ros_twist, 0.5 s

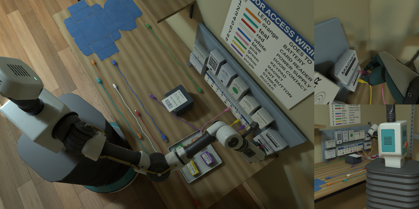R 468 -778 165, 60 -22 -77, -35 -94 0, 2, tips 16 34 124, 16 57 125, 6 45 62, -10 43 56, -22 42 51. Base. Camera 68 -573 1216, 26 25 -93, 61 -79 -5

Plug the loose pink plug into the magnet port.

twist: {linear: {x: 0.017, y: -0.009, z: -0.004}, angular: {x: 0.00, y: 0.04, z: -0.02}}
gripper: {position: 0.000}
thumb: {thumb_x: 0.000, thumb_y: 0.000, thumb_z: 0.000}
index: {index_x: 0.000, index_y: 0.000, index_z: 0.000}
middle: {middle_x: 0.000, middle_y: 0.000, middle_z: 0.000}
ring: {ring_x: 0.000, ring_y: 0.000, ring_z: 0.000}
little: {little_x: 0.000, little_y: 0.000, little_z: 0.000}
cmd_vel: {linear: {x: 0.000, y: 0.000}, angular: {z: 0.000}}
